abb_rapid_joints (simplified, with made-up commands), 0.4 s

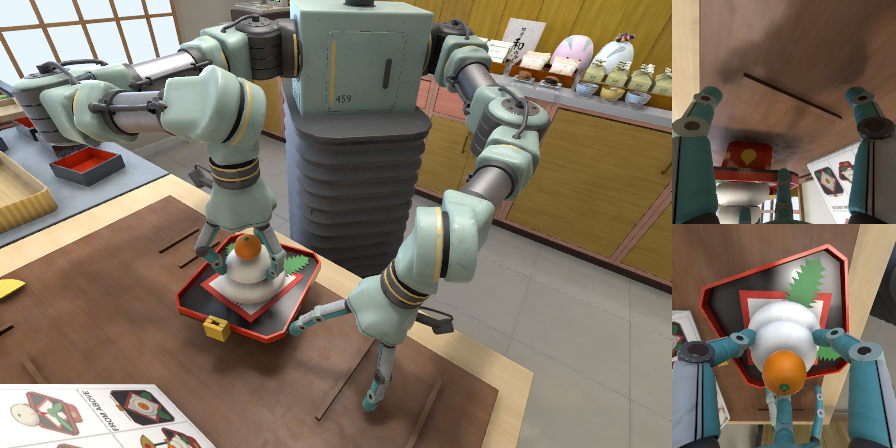R joints 82 54 -76 117 -133 123 97, 438 -268 135, 0 0 -100, -22 98 0, 69, tips 0 -42 146, 36 22 146, -36 22 146. L joints 83 -6 -92 46 -100 86 35, 568 -137 57, -11 -35 -93, 97 17 -18, 142, tips 0 82 147, 71 -41 147, -71 -41 147. Torso joints 329. Base. Camera 825 -236 515, -75 20 -63, 22 97 5
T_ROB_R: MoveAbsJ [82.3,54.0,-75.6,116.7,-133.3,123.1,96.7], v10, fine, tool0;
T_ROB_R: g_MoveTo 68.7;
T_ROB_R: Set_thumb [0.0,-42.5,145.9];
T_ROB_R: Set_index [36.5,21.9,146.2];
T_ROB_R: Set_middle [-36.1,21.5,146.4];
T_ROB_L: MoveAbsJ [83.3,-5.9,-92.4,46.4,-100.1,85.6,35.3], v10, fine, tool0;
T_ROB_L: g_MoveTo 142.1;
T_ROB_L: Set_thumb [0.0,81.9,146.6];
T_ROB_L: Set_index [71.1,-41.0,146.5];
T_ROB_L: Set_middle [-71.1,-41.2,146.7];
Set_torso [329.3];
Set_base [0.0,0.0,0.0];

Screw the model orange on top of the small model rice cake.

T_ROB_R: MoveAbsJ [81.8,54.0,-75.7,116.6,-133.6,122.6,96.8], v10, fine, tool0;
T_ROB_R: g_MoveTo 53.9;
T_ROB_R: Set_thumb [0.0,-6.6,131.9];
T_ROB_R: Set_index [-7.1,-4.4,121.7];
T_ROB_R: Set_middle [7.4,-4.4,121.7];
T_ROB_L: MoveAbsJ [83.2,-4.3,-92.4,50.4,-100.7,84.8,38.1], v40, fine, tool0;
T_ROB_L: Set_thumb [0.0,82.0,146.6];
T_ROB_L: Set_middle [-71.0,-41.3,146.3];
Set_base [0.0,0.1,0.0];
